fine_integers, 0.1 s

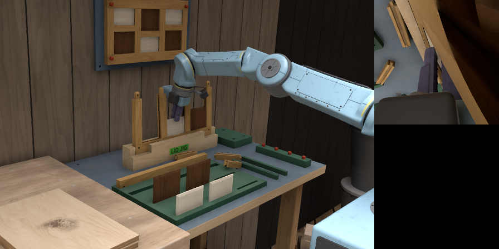R 831 -8 122, 24 0 -97, 97 1 24, 5. Base. Camera -202 987 511, 67 -68 -28, -70 -71 5
83084,-808,12238,20871,20991,2586,544,0,0,0

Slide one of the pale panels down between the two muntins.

83248,-857,11930,20846,20955,2635,1,0,-10,-2
